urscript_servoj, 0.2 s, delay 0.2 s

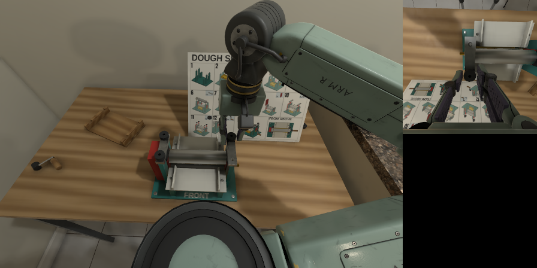R joints 85 105 -60 133 -58 100 -126, 510 -70 985, 0 0 -100, -1 100 0, 30. Torso joints 617. Base. Head 2 52. Camera 231 2 1340, 62 2 -79, 3 -100 0
servoj([1.4893, 1.8356, -1.0391, 2.3209, -1.0056, 1.7526, -2.1916])
rq_move(191)
set_torso([0.617])
set_base([0.000, 0.000, 0.0000])
set_head([0.0274, 0.9071])

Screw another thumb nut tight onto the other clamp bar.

servoj([1.5026, 1.8599, -1.0483, 2.3201, -0.9968, 1.7296, -2.3124])
rq_move(214)
set_base([0.000, 0.000, -0.0001])
